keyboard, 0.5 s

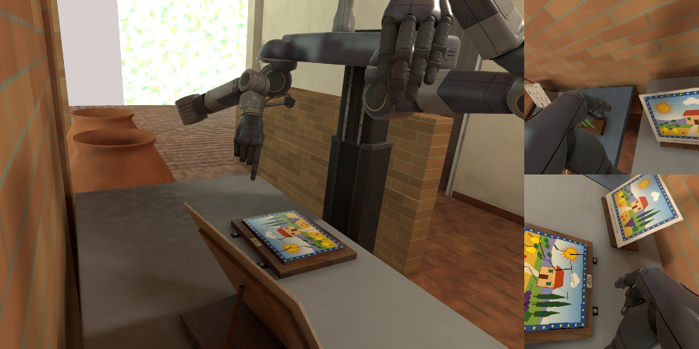R -6 294 932, 0 100 8, -2 8 -100, 71, tips 15 -12 123, 15 106 124, 6 43 74, -10 40 66, -22 39 60. L 170 32 481, 0 100 0, 38 0 92, 96, tips 15 12 123, 21 -106 124, 4 -106 125, -13 -107 122, -28 -104 102. Base. Camera 475, 2 32 95, 100 -6 0

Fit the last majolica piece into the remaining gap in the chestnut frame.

R> a24 r1 w56 k4 q31 l1 x1
